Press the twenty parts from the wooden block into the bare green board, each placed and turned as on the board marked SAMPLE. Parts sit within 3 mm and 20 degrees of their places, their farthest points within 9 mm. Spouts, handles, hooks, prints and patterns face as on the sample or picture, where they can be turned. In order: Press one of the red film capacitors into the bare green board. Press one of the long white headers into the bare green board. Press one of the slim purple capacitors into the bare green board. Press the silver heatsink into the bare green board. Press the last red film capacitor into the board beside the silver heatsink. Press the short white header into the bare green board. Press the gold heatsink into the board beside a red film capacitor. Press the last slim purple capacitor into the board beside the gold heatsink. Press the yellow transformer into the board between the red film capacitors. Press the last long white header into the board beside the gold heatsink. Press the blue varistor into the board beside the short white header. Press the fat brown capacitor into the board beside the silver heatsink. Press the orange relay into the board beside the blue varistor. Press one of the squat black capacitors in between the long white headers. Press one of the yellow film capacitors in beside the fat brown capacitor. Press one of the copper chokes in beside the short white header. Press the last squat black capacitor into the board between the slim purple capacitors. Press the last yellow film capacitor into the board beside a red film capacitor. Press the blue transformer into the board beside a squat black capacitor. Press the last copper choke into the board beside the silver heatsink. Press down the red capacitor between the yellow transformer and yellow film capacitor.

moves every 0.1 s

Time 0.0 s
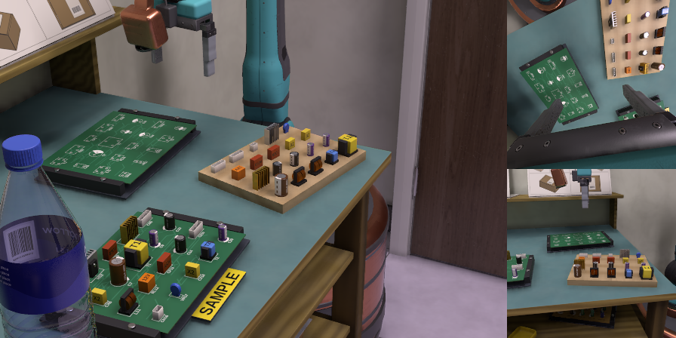C528 R468637608500600500582500442110

R500499501500500500460
R506501501500500500460
R514505500500501500460
R527513499500502500460
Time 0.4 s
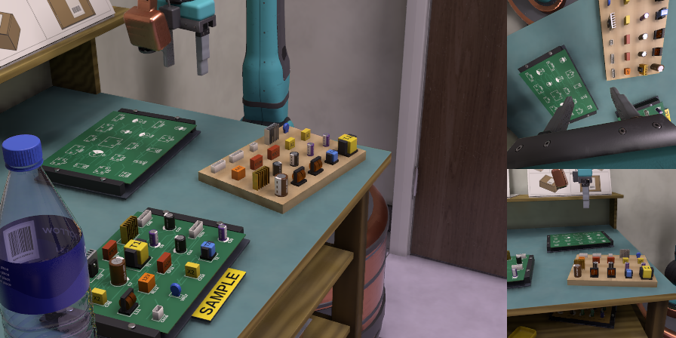C528 R470638608500600500581500442056

R538523498500502500460
R548534497500502500472
R553541497500502500500
R555546496
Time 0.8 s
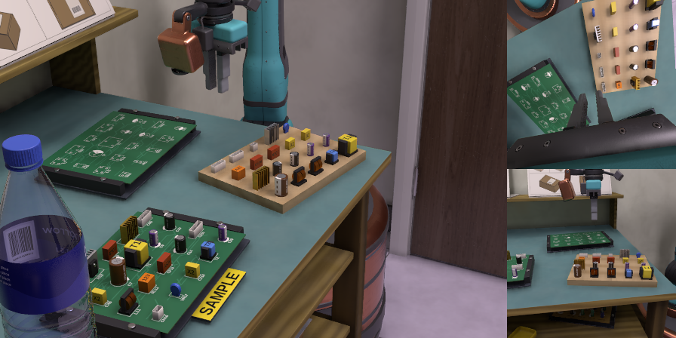C528 R483647607500600501580501440017

R555549497499502499500
R552550497499502499500
R548549498499503499500
R540543498500503500500
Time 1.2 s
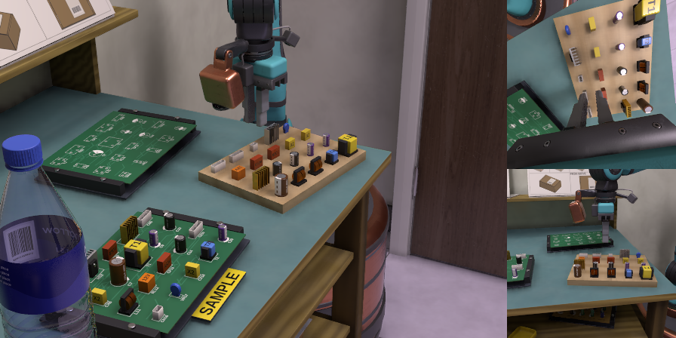C528 R502666606500600500579500438017

R530536499500503500500
R519524500
hold
R503503501
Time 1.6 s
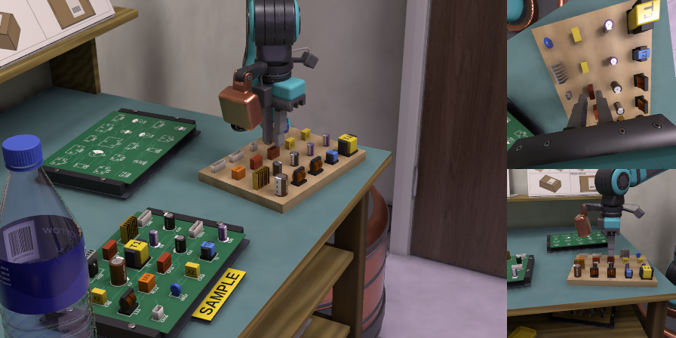C528 R509674605499600500577501437017

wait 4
R500498502
R499497502
hold
hold
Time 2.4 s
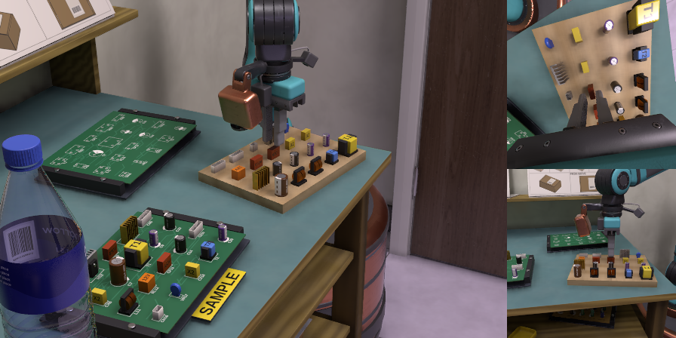C528 R509673606500600500577500437017

hold
R500500501
R500506501
R501513501500501500500
R501517501
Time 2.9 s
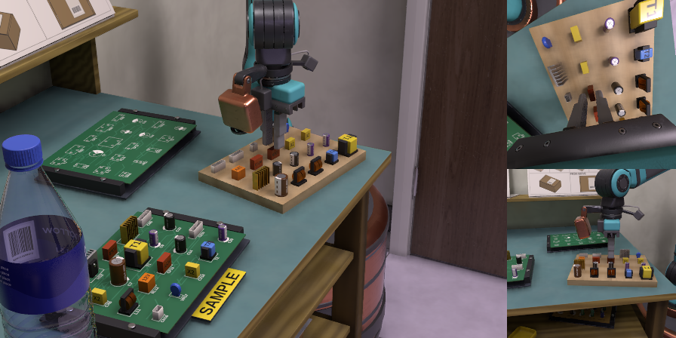C528 R509675606500600500577500436017

R500516501
R500510501
R500506502
hold
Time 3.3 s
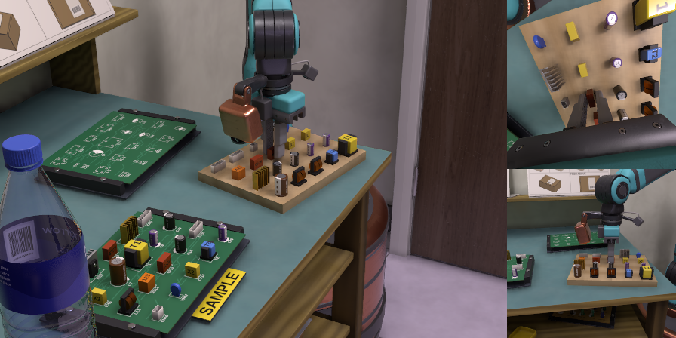C528 R509680606500600500577501436017

hold
hold
R499498501500500500483
hold
hold
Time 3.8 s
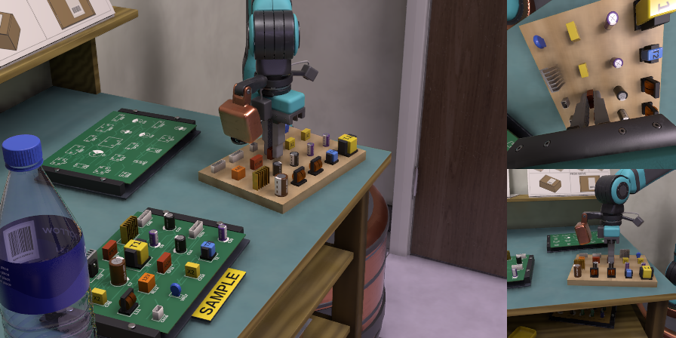C528 R509680606500600500577501436010

R500499501
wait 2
R500494501
R500489501
R500482501
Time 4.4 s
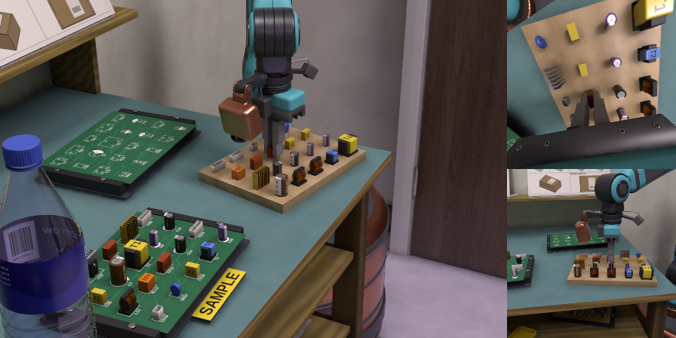C528 R509679606500600500577501436009

R499479502
R492478502499499500500
R483480504499497500500
R469484506500495500500
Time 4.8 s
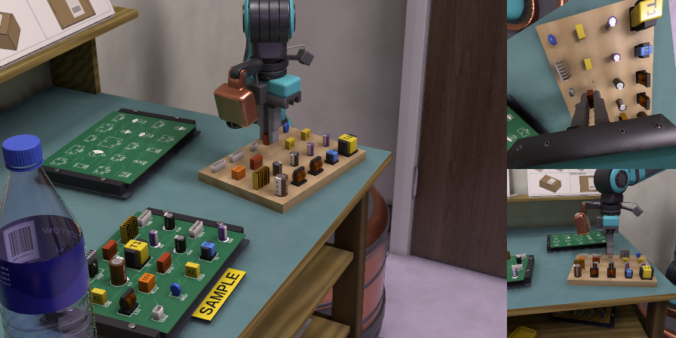C528 R506672606500600500578500437009

R457488508500494500500
R446490510500494500500
R440492511500494500500
R437493512500493500500
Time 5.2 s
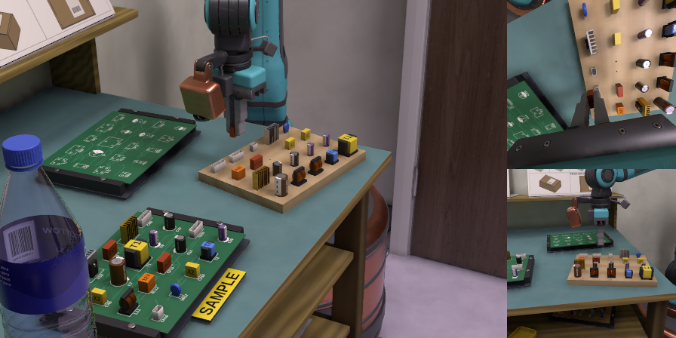C528 R489669608501600500582500443009

R435495512500493501500
R435497512500493501500
R435499512500493501500
R435501512500493501500
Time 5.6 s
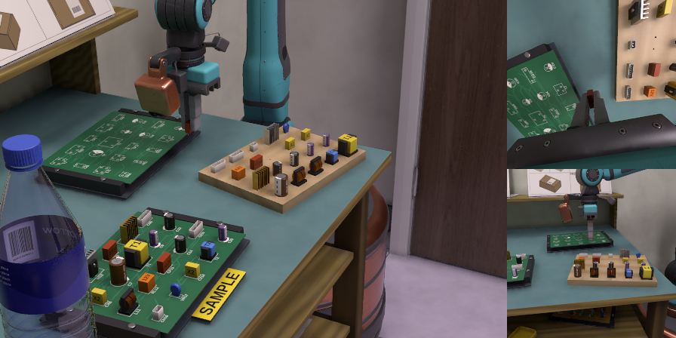C528 R468668611501600500586499449009

R436504511500493501500
R439506511500494501500
R443507510500494501500
R454507509500493501500
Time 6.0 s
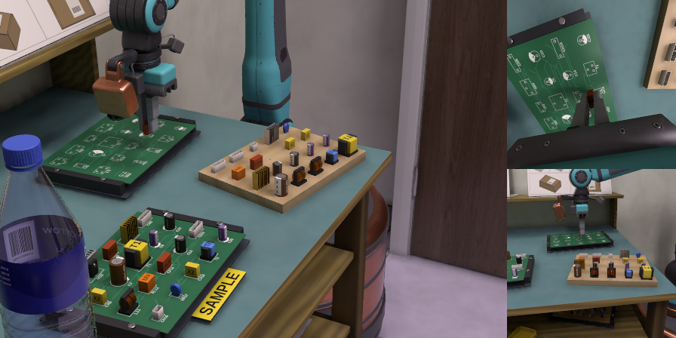C528 R448671614501600500590499456009

R465507507500493501500
R480505504
hold
hold
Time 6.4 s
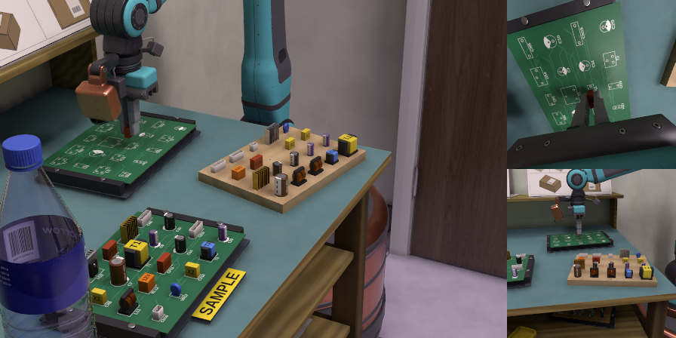C528 R441672615500600500592500461009

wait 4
R501499500
hold
hold
R501503501
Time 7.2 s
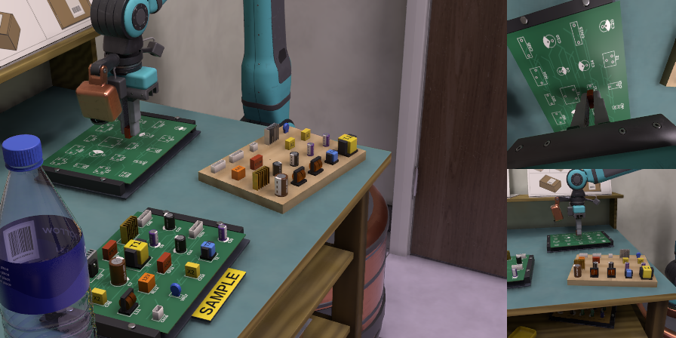C528 R441672615500600500592500461009

R501506501
R501509501
R500509501
R500509501
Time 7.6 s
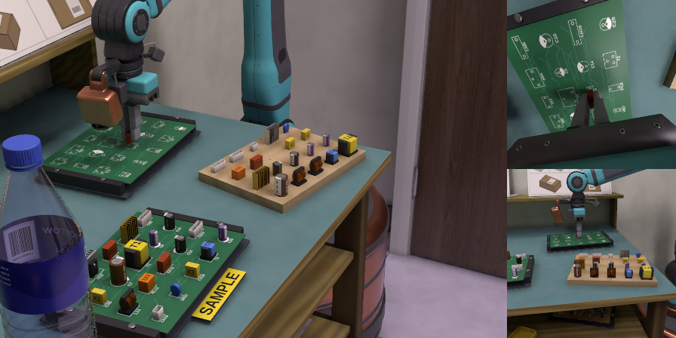C528 R441675615500600500592500461009

R500509501
R501509501
R501509500
hold
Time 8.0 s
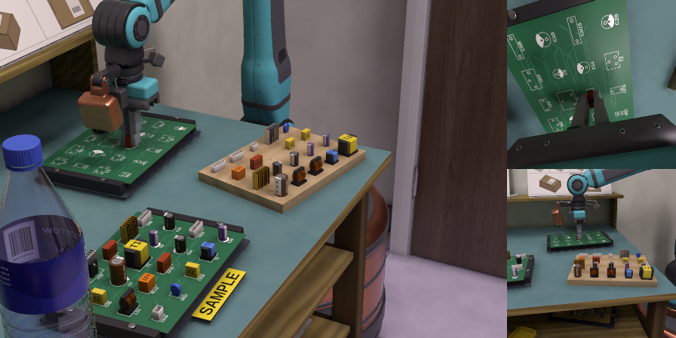C528 R441678615499600500592501461009

R501505500
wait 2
R501502500
R501500500
R503499499
R506499498
R510499496
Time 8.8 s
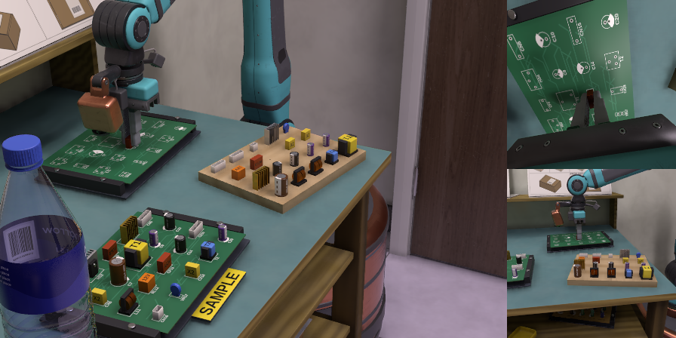C528 R441678615499600500592501461009

R514499494
R518499493
R520500492
R521500492
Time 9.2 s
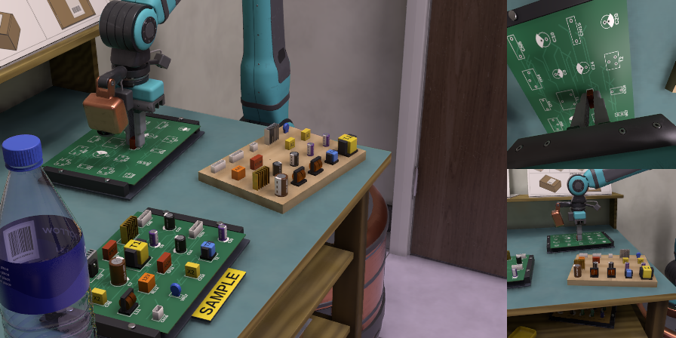C528 R443678614497600501592503460010

R520500492
R516500494
hold
hold
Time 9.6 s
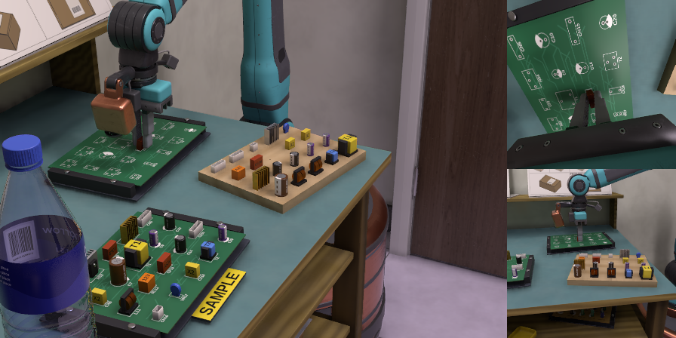C528 R446678613497600501592503460012

R508501497
hold
hold
hold
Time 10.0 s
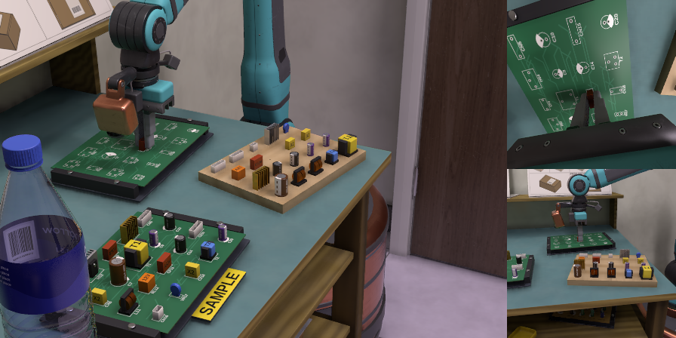C528 R448678612498600501592502461010

hold
hold
R503500499
R501500500499500498510
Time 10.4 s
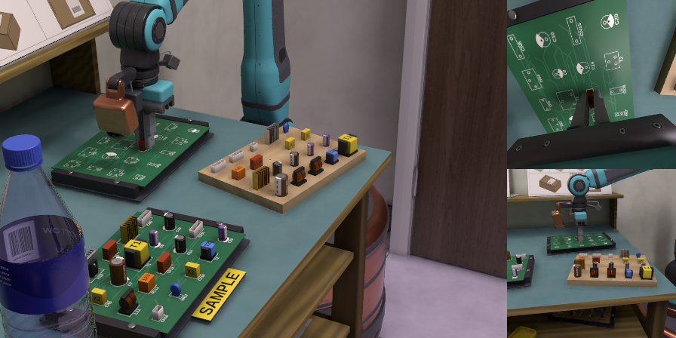C528 R448678612498600501592502461010

R501500501499500498507
hold
hold
R500498501
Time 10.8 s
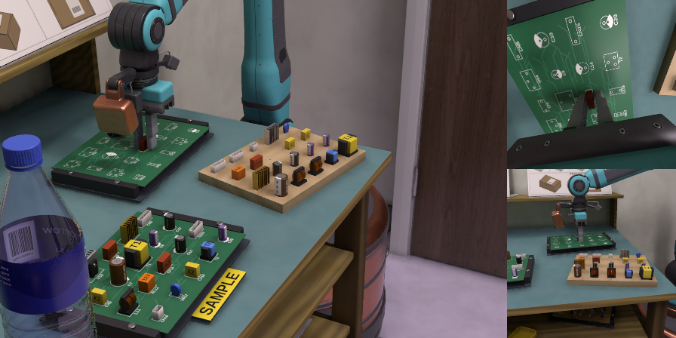C528 R448678612500600500592500461017

R500494501
R500488501
R500481501
R501477500
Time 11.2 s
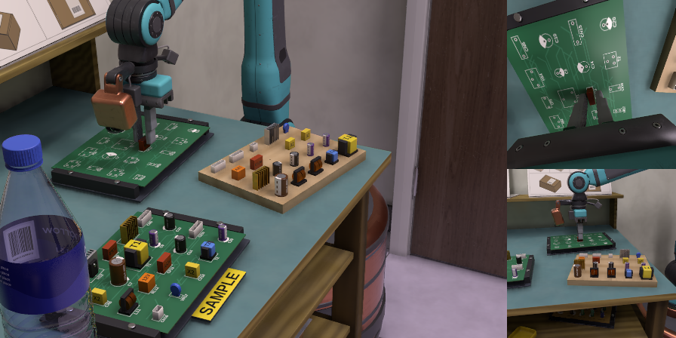C528 R448674612500600500592500461017

R507479499500502500500
R516483497500504500500
R529488494500506500500
R541491492500508500500
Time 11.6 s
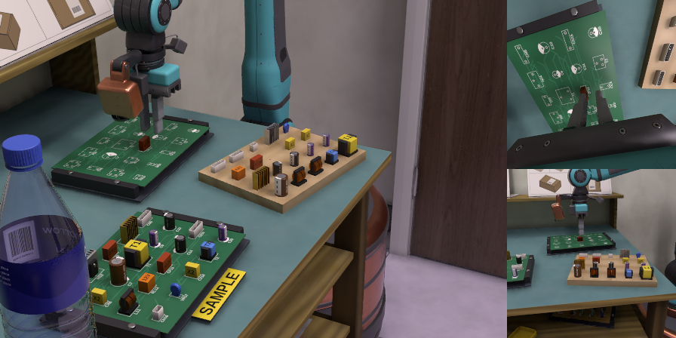C528 R453669611500600500590500457017

R551496490500509500500
R558499488500510500500
R561503487500510500500
R561506487500509499500
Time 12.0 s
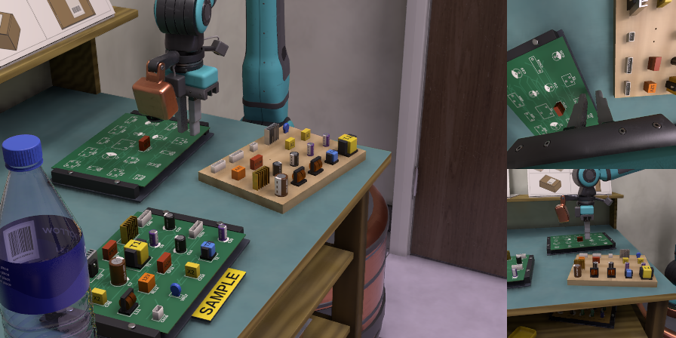C528 R472669607499600500585501447017

R557510488499509499500
R552512489499509499500
R542513492499510499500
R531512494500509499500
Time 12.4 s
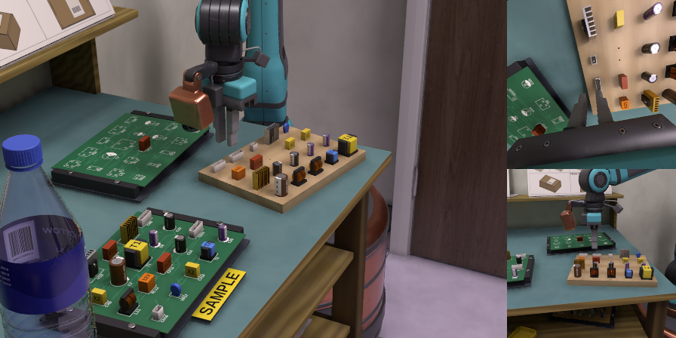C528 R487673604499600500580500439017

R518508497500507499500
hold
hold
hold
hold
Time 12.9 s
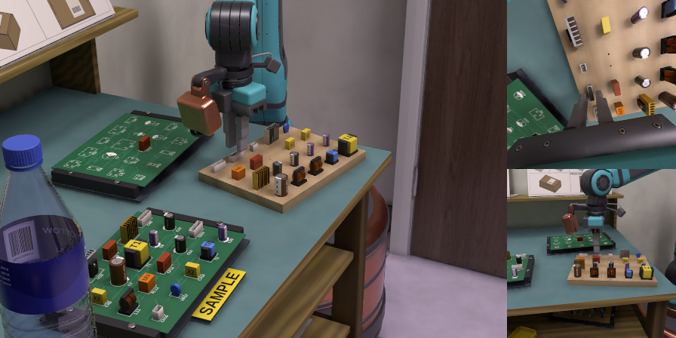C528 R491675603500600500576500435017

hold
hold
R500499502
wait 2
R499508502
R499516502
R499517501
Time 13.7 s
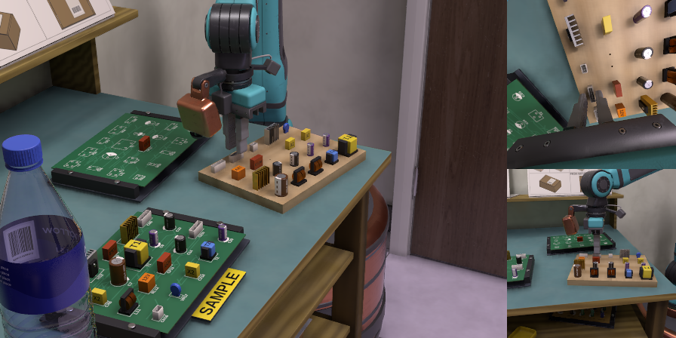C528 R491677604500600500576500435017

R500511501
R500503501
hold
hold
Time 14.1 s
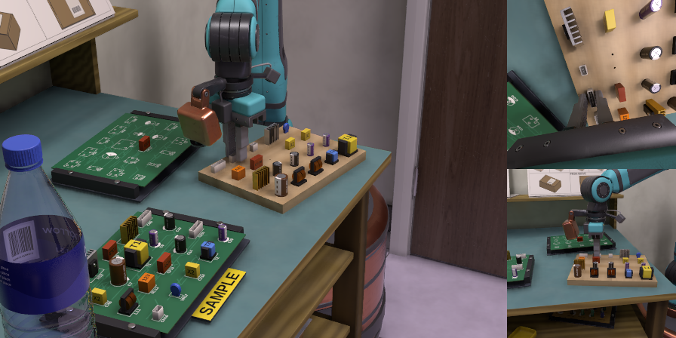C528 R491680604500600500576500435017

R500499501500500500483
hold
hold
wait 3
R500494501
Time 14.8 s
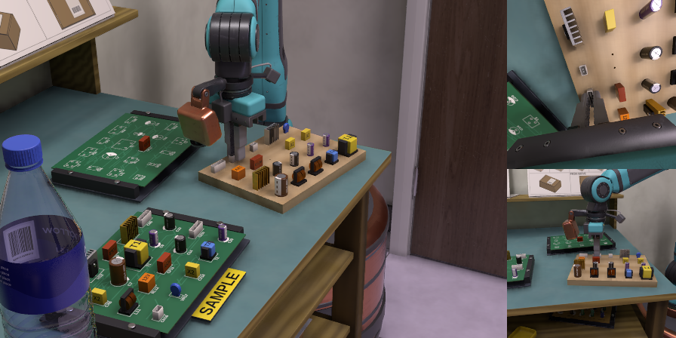C528 R491680604500600500576500435008

R500489501
R500483501
R499479502
R495478506500498500500
